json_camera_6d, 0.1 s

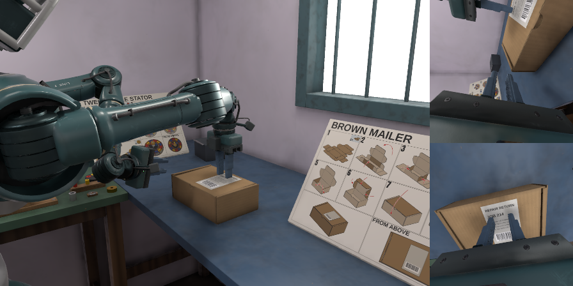R 28 87 1057, 1 97 25, 61 19 -77, 30. L -156 68 1058, 52 2 85, -20 98 9, 20. Base. Camera 451, -2 -97 -25
{"right": {"position": [0.028, 0.087, 1.057], "rotation": [0.796, -0.161, 0.583, 0.605, 0.188, -0.773], "gripper": 0.030}, "left": {"position": [-0.156, 0.068, 1.058], "rotation": [0.831, 0.216, -0.512, -0.197, 0.976, 0.092], "gripper": 0.020}, "base": [0.000, 0.000, 0.000]}

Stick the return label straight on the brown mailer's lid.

{"right": {"position": [0.012, 0.097, 1.045], "rotation": [0.796, -0.161, 0.583, 0.604, 0.188, -0.774], "gripper": 0.030}, "left": {"position": [-0.156, 0.068, 1.058], "rotation": [0.831, 0.216, -0.512, -0.197, 0.976, 0.092], "gripper": 0.020}, "base": [0.000, 0.000, 0.000]}
